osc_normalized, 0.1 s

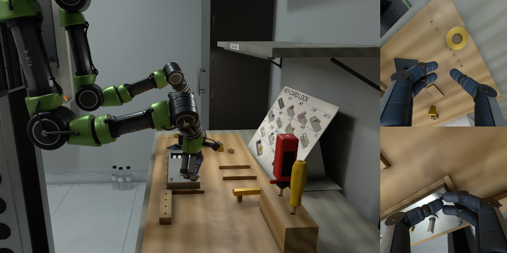R 497 -170 56, 0 1 -100, -43 -90 -1, 0, tips 0 -9 130, 12 8 131, -12 4 129. L 489 317 96, 0 1 -100, 66 75 0, 21, tips 0 20 145, 12 -19 146, -12 -19 146. Base. Camera 439 -1056 465, 5 96 -27, 100 -5 0

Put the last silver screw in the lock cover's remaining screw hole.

[0.006, -0.005, 0.020, 0.000, 0.000, 0.000, 0.95, 0.000, -0.008, 0.003, 0.000, 0.011, 0.001, 0.000, 0.006, 0.000, 0.000, 0.000, 0.000, 0.000, 0.000, 0.000, 0.66, 0.000, 0.000, 0.000, 0.000, 0.000, 0.000, 0.000, 0.000, 0.000, 0.000, 0.000, 0.000]
